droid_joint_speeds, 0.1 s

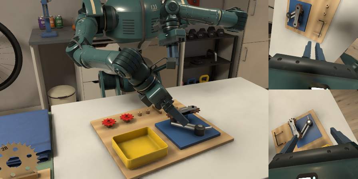R joints 74 18 -55 44 -85 79 -64, 647 -87 930, 9 66 -74, 99 -13 0, 110. L joints 89 25 -78 125 -107 100 19, 386 37 983, 39 -6 -92, -90 -23 -36, 14. Torso joints 345. Base. Camera 1187 -393 1271, -87 29 -41, 32 95 -1

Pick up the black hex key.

[0.01, -0.01, 0.00, -0.02, 0.00, 0.00, -0.01, 0.00, -0.08, -0.61, -0.72, -0.29, -0.66, 0.05, 0.19, 0.87, -0.002, 0.000, 0.000, 0.00]
